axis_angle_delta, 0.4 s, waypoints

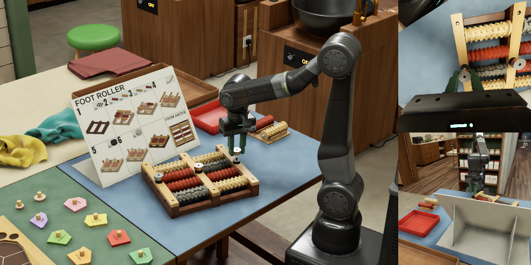R 426 2 101, 0 0 -100, 55 84 0, 27. Base. Camera -529 1541 1168, 51 -71 -48, -81 -58 -1

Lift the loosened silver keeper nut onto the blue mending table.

position: 3.9 -2.5 3.7; rotation: 0.00 0.00 -1.00 37.9; gripper: 1.7
base: 0.0 0.0 0.0
